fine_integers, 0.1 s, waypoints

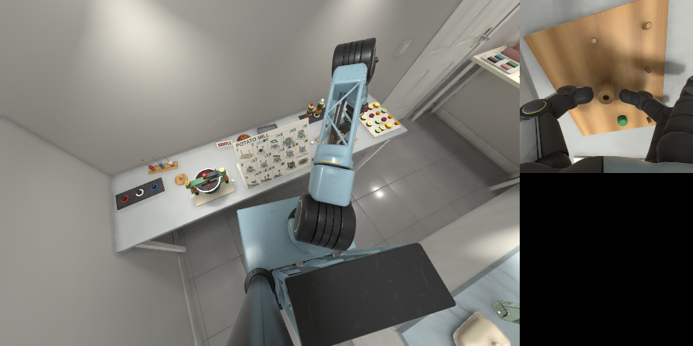R 619 -495 28, 0 0 -100, 98 19 0, 39, tips 0 -32 158, 30 125 157, 0 30 160, -30 122 159. Base. Camera 2 189 983, 44 -10 -89, -22 -97 0
61919,-49541,2811,-19967,-24201,29,3888,0,-3195,15757,3034,12465,15709,0,3023,15977,-3034,12240,15909,0,0,0

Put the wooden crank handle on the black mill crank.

61902,-49544,2856,-20027,-24270,59,3628,0,-2795,15757,3034,12466,15722,0,2923,15977,-3034,12516,15644,1,3,3
